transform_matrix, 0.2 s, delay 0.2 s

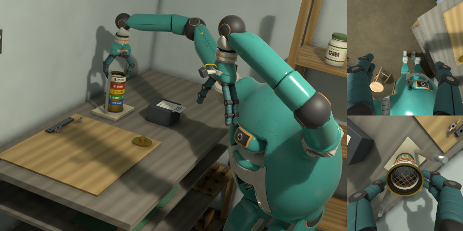R 254 -747 975, -1 -1 -100, 98 -21 0, 69, tips 0 -45 145, 12 41 147, -12 41 147. L 423 120 1205, 0 0 -100, 0 -100 0, 126, tips 0 75 145, 12 -74 147, -12 -74 147. Base. Camera 1378 1222 1774, -55 -74 -39, -83 53 15
right matrix: 0.210 0.978 -0.007 0.254 0.978 -0.210 -0.012 -0.747 -0.013 -0.004 -1.000 0.975; gripper: 0.069; thumb: 0.000 -0.045 0.145; index: 0.012 0.041 0.147; middle: -0.012 0.041 0.147
left matrix: 1.000 0.000 0.001 0.423 0.000 -1.000 -0.001 0.120 0.001 0.001 -1.000 1.205; gripper: 0.126; thumb: 0.000 0.075 0.145; index: 0.012 -0.074 0.147; middle: -0.012 -0.074 0.147
base: 0.000 0.000 0.000

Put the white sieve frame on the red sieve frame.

right matrix: 0.211 0.977 -0.006 0.254 0.977 -0.211 -0.013 -0.747 -0.014 -0.003 -1.000 0.974; gripper: 0.055; thumb: 0.000 -0.032 0.144; index: 0.012 0.031 0.146; middle: -0.012 0.031 0.146
left matrix: 1.000 0.001 0.001 0.423 0.001 -1.000 -0.001 0.121 0.001 0.001 -1.000 1.205
